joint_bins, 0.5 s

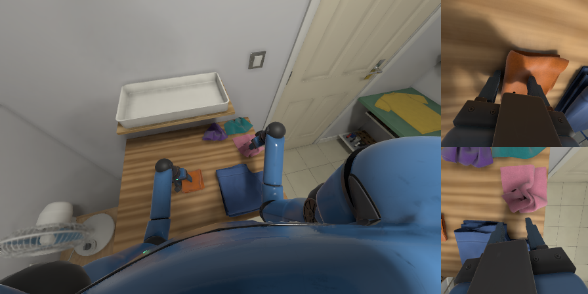R joints 19 4 119 10 -105 -25, 486 -321 933, 33 5 -94, 17 -99 1, 47. L joints -9 2 95 13 -95 8, 443 105 784, -1 -22 -97, -5 -97 22, 59. Torso joints 696. Base. Camera 98 -18 1609, 53 -14 -84, -26 -97 0

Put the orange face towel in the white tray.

128 128 128 128 128 128 126 128 128 127 128 129 128 161 128 128 128 128
